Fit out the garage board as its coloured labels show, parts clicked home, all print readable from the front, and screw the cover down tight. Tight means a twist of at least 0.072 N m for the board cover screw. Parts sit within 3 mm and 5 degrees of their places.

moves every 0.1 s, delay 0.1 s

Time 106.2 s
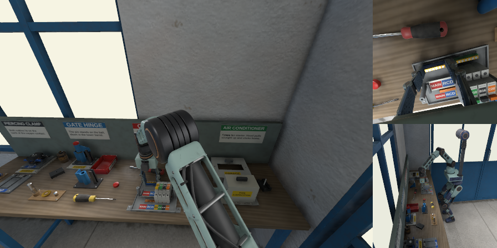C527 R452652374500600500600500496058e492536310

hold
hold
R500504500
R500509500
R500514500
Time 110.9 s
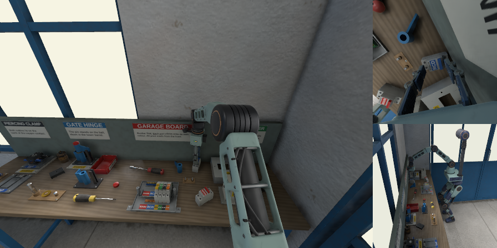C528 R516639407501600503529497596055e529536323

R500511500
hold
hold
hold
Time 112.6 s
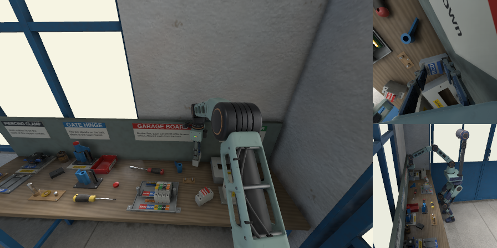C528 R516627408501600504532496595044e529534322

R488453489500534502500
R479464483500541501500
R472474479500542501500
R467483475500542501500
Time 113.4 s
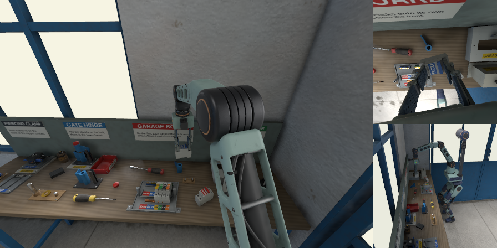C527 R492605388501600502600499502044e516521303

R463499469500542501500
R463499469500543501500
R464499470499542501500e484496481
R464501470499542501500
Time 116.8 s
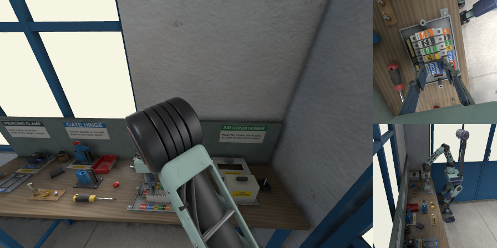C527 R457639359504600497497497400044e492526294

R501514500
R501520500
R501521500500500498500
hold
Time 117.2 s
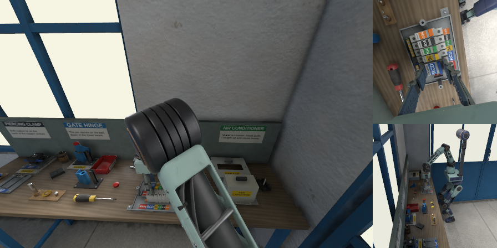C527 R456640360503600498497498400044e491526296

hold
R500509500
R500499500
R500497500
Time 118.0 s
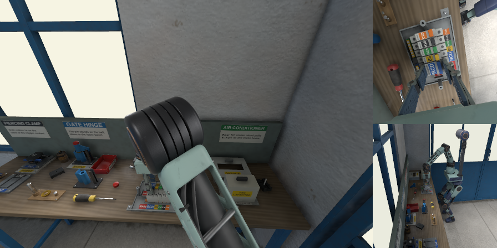C528 R457640359504600498497498400044e492525294

hold
hold
hold
hold
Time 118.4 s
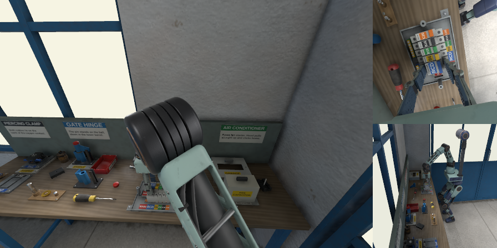C527 R457639359505600497497498400053e492525294

R500481500500495500500
R503461500500488500503
R514454498499476501500
R526460497498466501500
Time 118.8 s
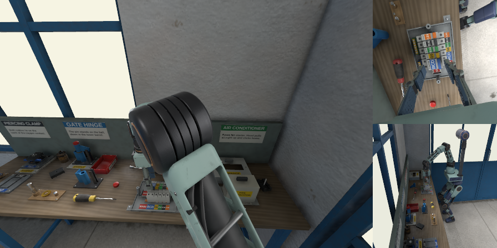C527 R460626359505600498516497401056e498521291

R538471497498462502500
R546483496498461502500
R551492496499461501500
R552497496499461501500
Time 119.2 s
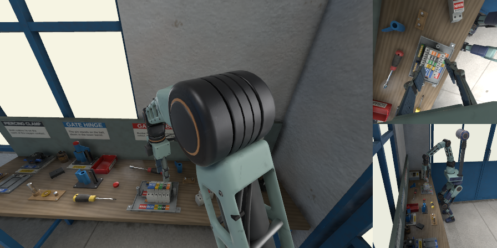C527 R479617358503600499568497427056e512513285

R552500495499460501500
R552501496499460501500
R552502496499461501500
R550506496499461501500
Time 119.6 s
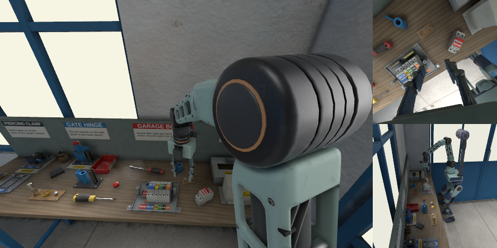C527 R502617356501600499597499477056e523509279

R547514496500461500500
R543523496500461500500
R530531498500462500500
R517534499500466500500
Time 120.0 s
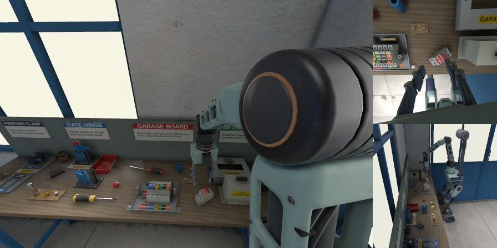C527 R519626355500600500594500534056e527509280

R508524500500479500500
R503511500
hold
hold
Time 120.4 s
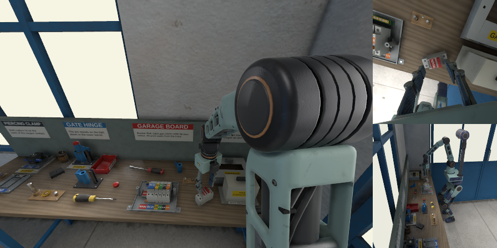C527 R522633355500600500586501551056e527510284

hold
hold
R500512500
R501524500501500500500
R501525500
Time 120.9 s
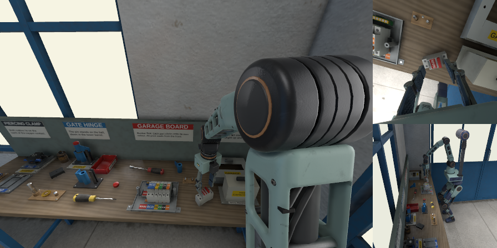C527 R522635355500600500586500551056e527511285

R500518500
R500509500
hold
R500500500
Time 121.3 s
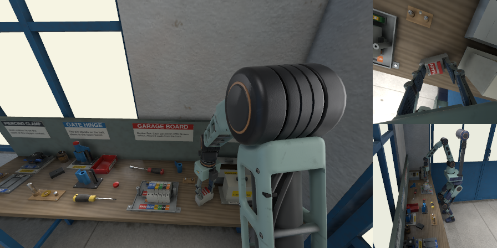C528 R522643354500600500586500551056e526512289

R500500500500500500477
hold
hold
hold
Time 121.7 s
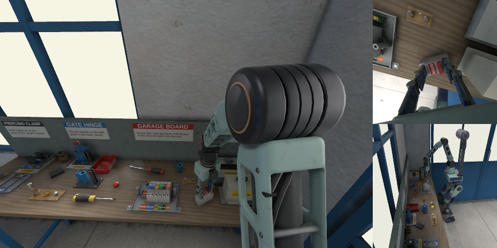C527 R522643354500600500586500551044e526512289

hold
hold
hold
hold
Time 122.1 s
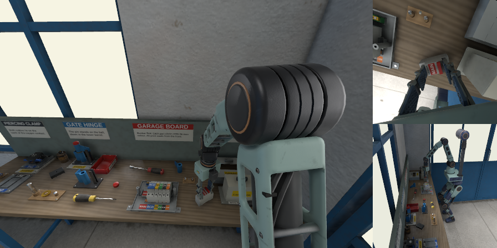C527 R522643354500600500586500551044e526512289

R500484500
R500467500
R499451500500502500500
R497443500500507500500
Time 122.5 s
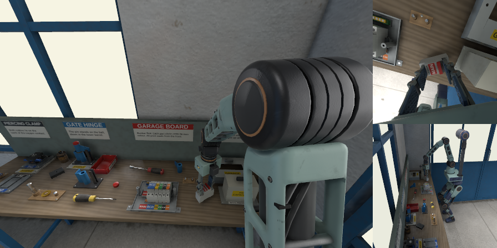C527 R522631354500600500587500550044e528510282

R489441501500520500500
R477448502500533500500
R460461503499540500500
R448475504499541500500
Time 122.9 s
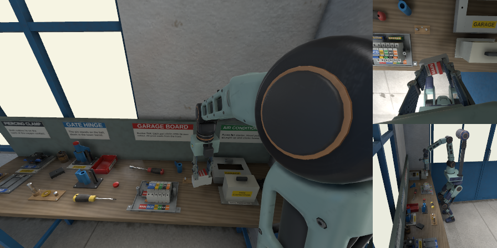C527 R512608355500600500600500509044e528508274

R442488505500541500500
R440495505500541500500
R440498505501541501500
R440499505501540501500e473508514
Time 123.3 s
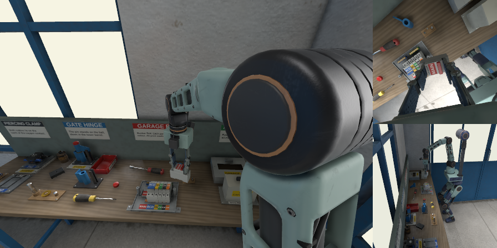C528 R486605357501600500587499450044e521510280

R440500504501541501500
R439502505500541501500
R442509505500541501500
R447518505501541501500
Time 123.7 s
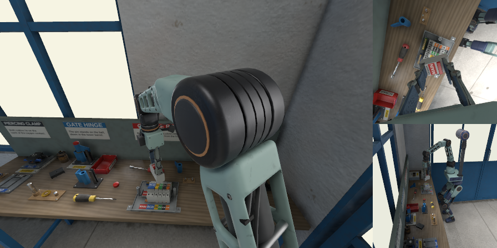C527 R460607359500600499543499410044e506516287

R461530503501538500500
R478535502501533501500
R491525501501520501500
R498511500500507501500
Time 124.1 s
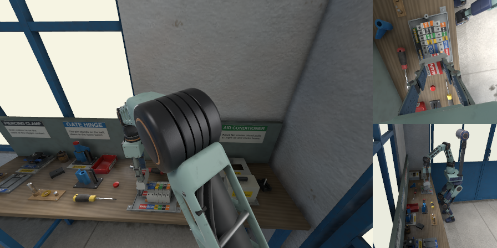C528 R448619360500600500499500400044e497521290

hold
R501500500500500500500
hold
hold
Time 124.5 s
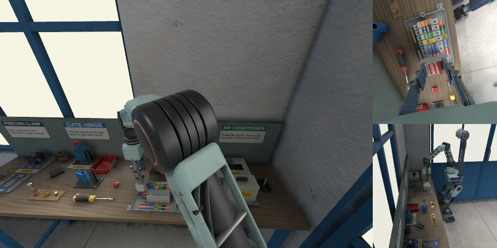C527 R448620360500600500497500400044e496522291

R501513500
R500527501
R500533501
R501528500
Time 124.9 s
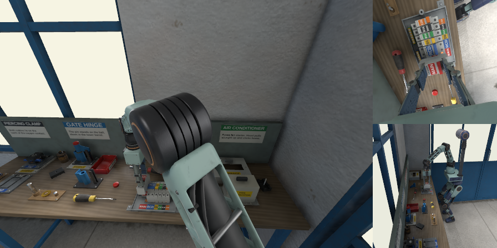C528 R448630360500600500497500400044e494524293

R502517499
R501507500
hold
R500500500
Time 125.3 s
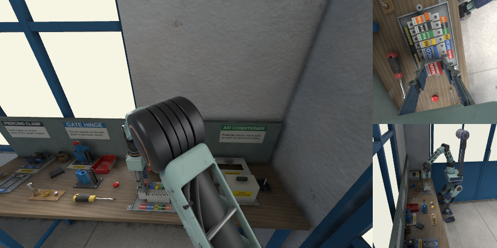C527 R448635360500600500497500400044e493525294

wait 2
R500499499
R500500499
R500504499
R500508500
R500506500
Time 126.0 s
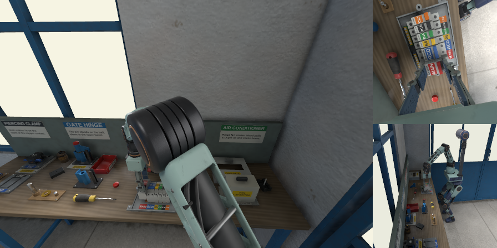C527 R448636359500600500497500400044e492525295

R501502500
hold
R500499500
hold
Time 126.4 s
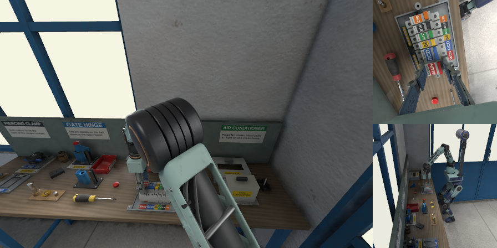C527 R449638359500600500497500400044e492526295

hold
hold
R500500500
R500503500
R500506500
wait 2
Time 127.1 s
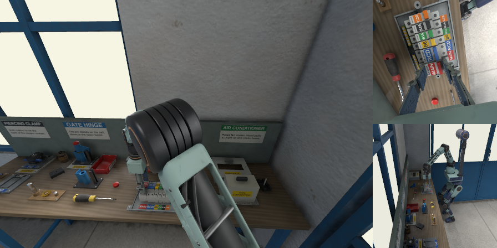C527 R449639359500600500497500400044e492526295

R500499500
hold
R500500500
R500503500
R500508500
R500514500
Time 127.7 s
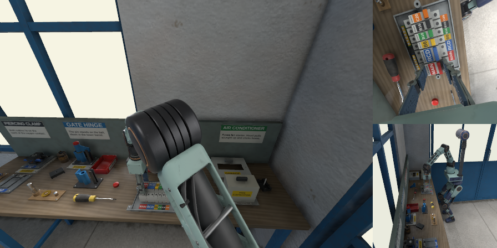C527 R448640360500600500497500400044e491526296

R500520500
R500522500
hold
R500521500
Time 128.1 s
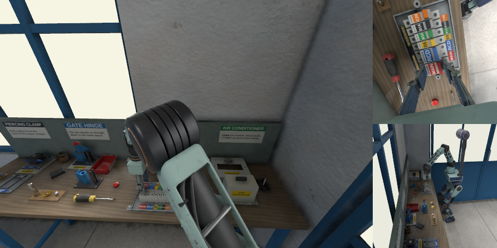C527 R448640361500600500497500400044e490527297

hold
R500519500
R500509500
R500499500
R500497500
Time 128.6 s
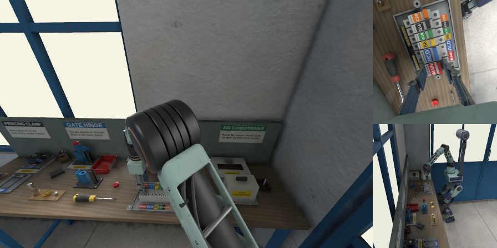C527 R448640360500600500497500400044e491527296

hold
hold
R500497500500500500510
R500497500500500500509
hold
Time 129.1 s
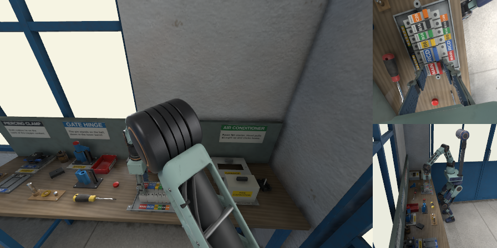C527 R448639360499600500497500400052e492526295

hold
hold
hold
hold
R502479500500497500508
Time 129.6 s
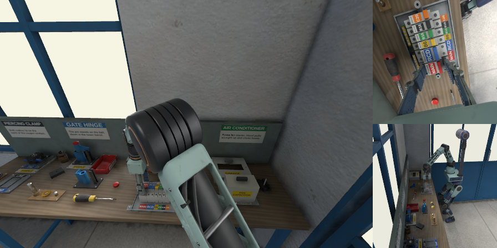C527 R449639360500600500497500400053e492526295

R506457502500493500500
R520450507500487500500
R536459513500482499500
R549474519500480500500
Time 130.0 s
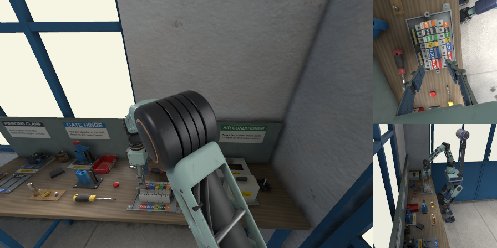C527 R455622362500600501511501401061e501520292

R556488521500480500500
R559497522500480499500
R559499523500480499500
R559500523500480499500
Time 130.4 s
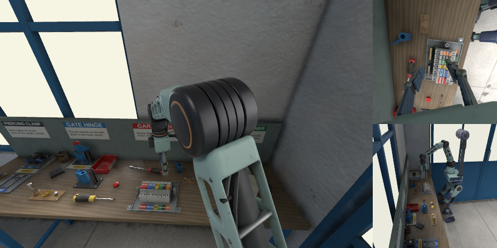C527 R479617371500600501541501409061e511517294

R560501523501479499500
R559501522501479499500
R559500522500480499500
R558500523500480499500
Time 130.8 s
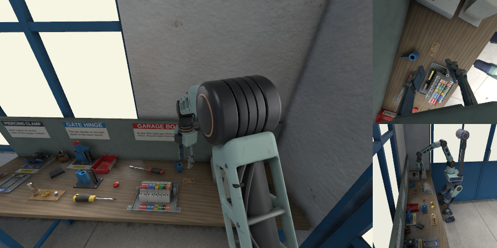C527 R505617381500600502567501425061e520518299

R559500523501480499500
R559500523501479499500
R559500523501479499500
R559501523501480499500
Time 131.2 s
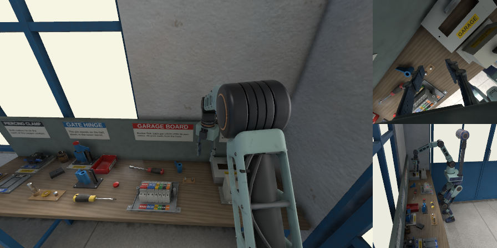C527 R531617391500600502586501449061e529521306

R559503522501480499500
R557512520501479499500
R553522517500479499500
R538533514500481499500
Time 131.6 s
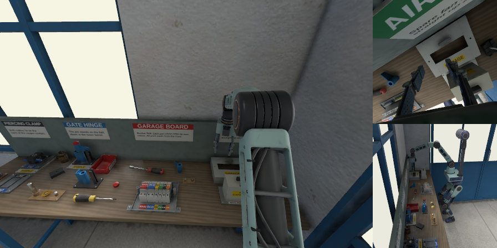C527 R553619399500600503597501474061e538526313

R521538511501484499500
R508527507501490499500
R503511502
R500502500
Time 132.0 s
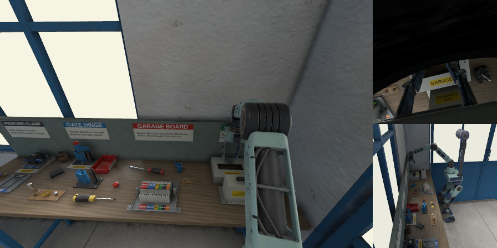C528 R565633404500600502600500497061e545534321

hold
hold
hold
R501508505501500500500
